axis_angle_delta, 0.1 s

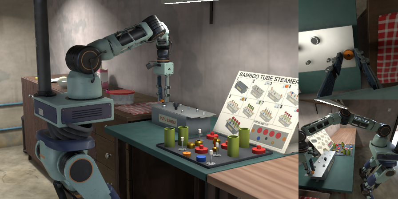R 601 305 901, 0 0 -100, -11 99 0, 39. Base. Camera -650 -1540 1283, 53 83 -17, 84 -54 -1

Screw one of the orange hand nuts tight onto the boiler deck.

position: 0.0 0.1 0.0; rotation: 0.00 0.00 1.00 24.6
base: 0.0 0.0 0.0
